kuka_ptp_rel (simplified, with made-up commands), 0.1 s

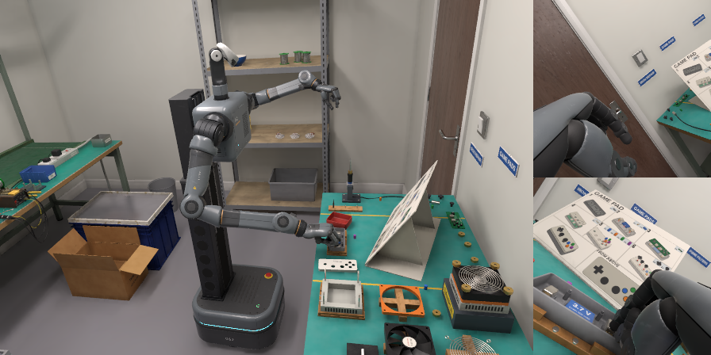R joints -14 34 -12 101 -7 -13 42, 556 -337 35, 53 7 -85, 85 1 53, 0, tips 23 44 81, 24 49 125, 6 44 75, -13 40 67. L joints -24 71 37 103 -72 52 151, 495 422 356, 38 -22 -90, -86 27 -43, 7, tips 16 -29 124, 25 -63 125, 6 -44 75, -13 -40 67. Torso joints 692. Base. Camera 648 -1533 910, -24 87 -44, 97 23 -8

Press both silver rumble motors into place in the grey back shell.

R: PTP_REL {A1 -0.45, A2 1.08, A3 0.09, A4 1.90, A5 0.50, A6 -1.23, A7 0.43}
L: PTP_REL {A1 -0.12, A2 -0.11, A3 0.18, A4 0.09, A5 -0.01, A6 0.06, A7 -0.03}
L: GRIP(7.5)
